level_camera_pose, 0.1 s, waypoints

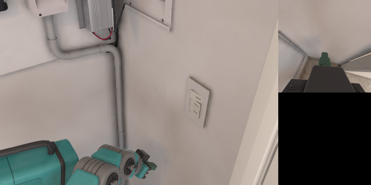R 38 732 596, 44 73 53, 69 10 -71, 0. Camera 1652, 0 59 80, 100 0 0
R510683399544573553569510429000

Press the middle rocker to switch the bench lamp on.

R513665396553550569575510435000
